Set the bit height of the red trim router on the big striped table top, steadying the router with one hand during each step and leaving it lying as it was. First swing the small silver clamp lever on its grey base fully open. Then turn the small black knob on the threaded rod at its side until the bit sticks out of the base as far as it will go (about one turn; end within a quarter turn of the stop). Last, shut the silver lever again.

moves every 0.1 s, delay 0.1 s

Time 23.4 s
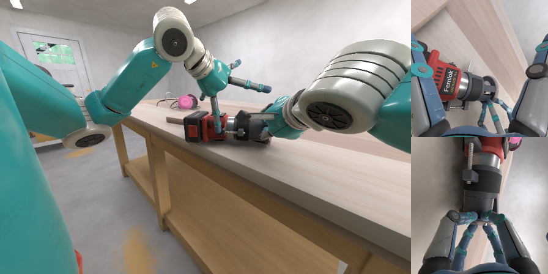C520 R538522339506542590569433527018t500486621i511500624m500517622r486500623e575513232 L517511356562557554530419551126t500605599i604500600m500396600r396500600e426521334

Rt500521487i461501463m502465472r536501468 L502512508
Ri461501463m502465472r536501468 L502500507500499500500
Ri461501463m502465472r536501468 L501492504
Ri461501463m502465472r536501468 L501488504
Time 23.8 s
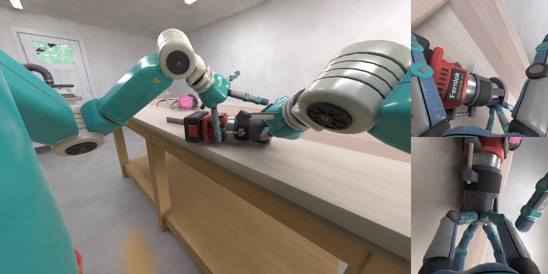C520 R539522339506542590569433527018t500486621i511500624m500517622r486500623e575513232 L517516358561557555530419551126t500605599i604500600m500396600r396500600e424524331

Ri461501463m502465472r536501468 L501486504
Ri461501463m502465472r536501468 L500486504m500498498
Ri461501463m502465472r536501468 L501487506
Ri461501463m502465472r536501468 L502489508
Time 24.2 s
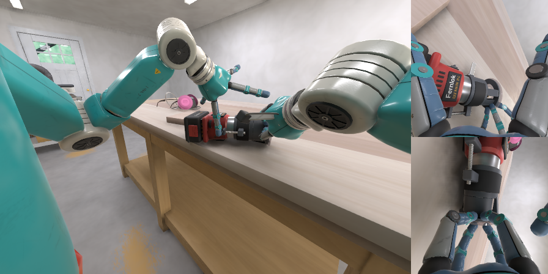C520 R538522339506542590569433527018t500486621i511500624m500517622r486500623e575513232 L517512359561557555529419551126t500605599i604500600m500395600r396500600e425522333

Ri461501463m502465472r536501468 L502491510
Ri461501463m502465472r536501468 L503495512
Ri460501462m502465472r536501468 L503498513
Ri460501462m502465472r536501468 L503500512
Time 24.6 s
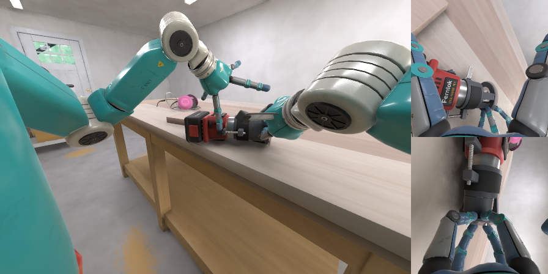C520 R538522340506542590569433527018t500486621i511500624m500517622r487500623e575513232 L518509362561558554529420552126t500605599i604500600m500395599r396500600e427520335

Rt501520487i460501462m502465472r536501468 L503500510
Rt501520487i460501462m502465472r536501468 L500496504
Rt501520487i460501462m502465472r536501468 L497490494
Rt501520487i460501462m502465472r536501468 L494490484m500498497
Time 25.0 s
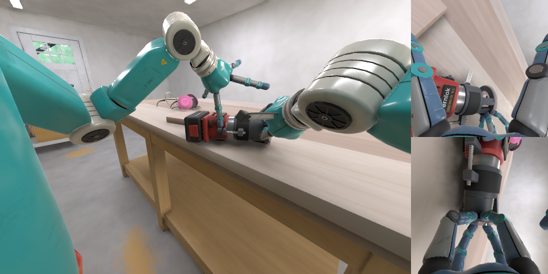C520 R538522339506542590569433527018t500486621i511500624m500517622r487500623e574513232 L518508364561557555530420552126t500605599i604500600m500396600r396500600e427519335

Rt501520487i460501462m502465472r536501468 L493496478m500499498
Rt501520487i460501462m502465472r536501468 L495501483
Rt501520487i460501462m503465472r536501468 L497502491
Ri460501462m503465472r536501468 Lm500498497
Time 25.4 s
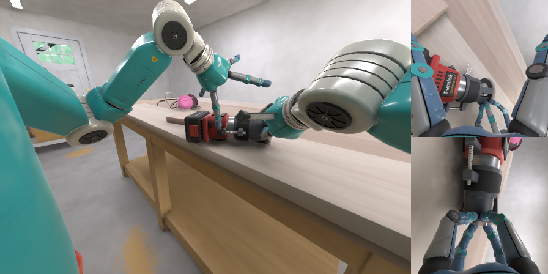C520 R538522339506542590569433527018t500486621i511500624m500517622r487500623e574513232 L516507357562556555529419550126t500605599i604500600m500397602r396500600e426520335

Ri460501462m503465472r536501468
Ri460501462m503465472r536501468 L500499500
Ri460501462m503465472r536501468
Rt501520488i460501462m503465472r536501468 L500501499
Rt501520488i460501462m503465472r536501468 L501511499500501500500
Rt501520488i460501462m503465472r536501468 L502521500
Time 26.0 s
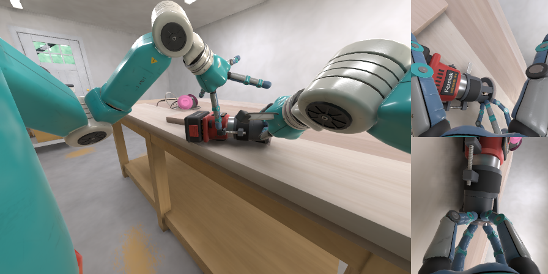C520 R538522339506542590569433527018t500486621i511500624m500517622r487500623e574513232 L516507357562556555529419550126t500605599i604500600m500398602r396500600e426520334

Rt501520488i460501462m503464472r536501468 L502519505
Rt501520488i460501462m503465472r536501468 L503510508
Rt501520488i460501462m503465472r536501468 L502501506m500497496
Rt501520488i460501462m503464472r536501468 L501496504500500500500m500498498
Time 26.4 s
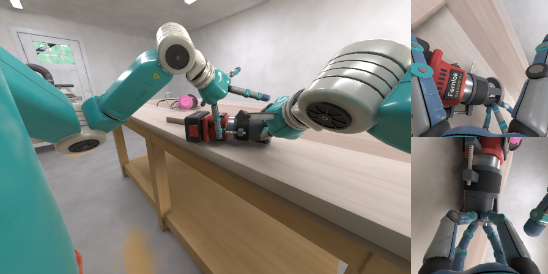C520 R538522339506542590569433527018t500486621i511500624m500517622r487500623e574513232 L518515359562557554530419551126t500605599i604500600m500395599r396500600e424523332

Rt501520488i460501462m503464472r536501468 L500493503
Rt501520488i460501462m503465472r536501468 L500491504
Rt501520487i460501461m503465472r536501468 L500489505
Rt501520487i460501461m503465472r536501468 L500488506m500498498
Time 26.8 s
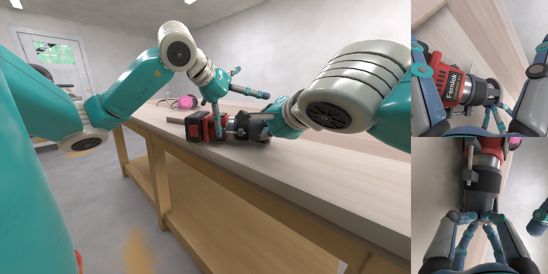C520 R538522339506542590569433527018t500486622i511500624m500517622r487500623e574513232 L518513359562557554530420551126t500605599i604500600m500395600r396500600e425522332

Rt501520488i460501461m503465472r536501468 L501489508
Rt501520488i460501461m503465472r536501468 L502492510
Rt501520488i460501461m503465472r536502468 L503495512
Rt501520488i460501461m503465472r536502468 L503498513
